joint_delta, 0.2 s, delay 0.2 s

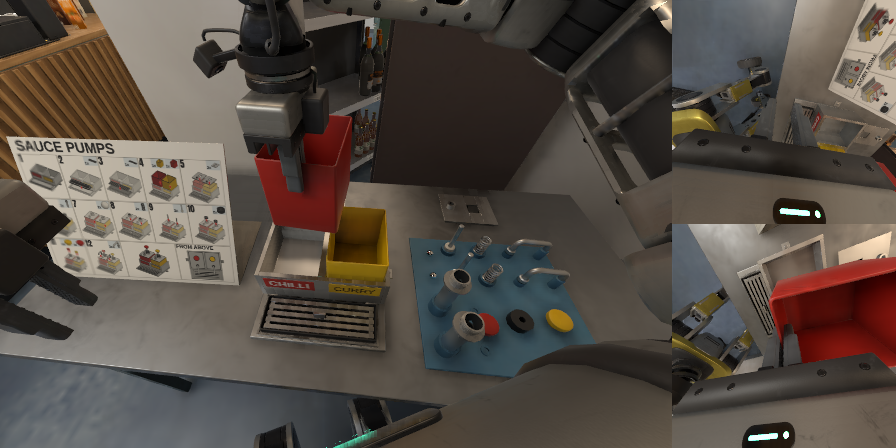R joints 106 24 -86 104 -73 97 19, 382 -50 1056, -1 -1 -100, 88 -47 0, 3. L joints 116 62 -95 138 -68 93 -36, 281 200 1032, 0 0 -100, 92 -38 0, 22. Torso joints 397. Base. Head -17 49. Camera 115 -23 1267, 63 -19 -75, -29 -96 0

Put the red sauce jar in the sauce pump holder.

R453436448506440427502497 L502500502499503501500500 T499 B500500500
